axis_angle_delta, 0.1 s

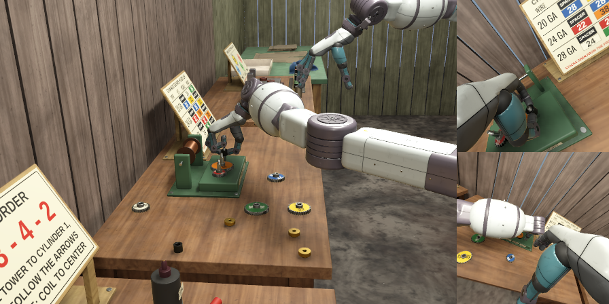R 618 -315 1170, 0 0 -100, 100 0 0, 119, tips 21 -14 152, 30 130 154, 6 130 155. L 949 -293 915, 3 0 -100, -98 -18 -2, 7, tips 24 -38 132, 27 -75 135, 9 -56 78. Camera 427 1154 1483, 31 -89 -34, -95 -32 -4

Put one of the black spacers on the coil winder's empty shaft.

right position: 0.0 0.0 0.0
left position: 0.0 0.0 -1.4; rotation: -0.15 -0.92 -0.35 0.1; gripper: 0.0; thumb: 0.1 -0.8 -0.3; index: 0.1 0.8 -0.3; middle: 0.0 0.0 0.0
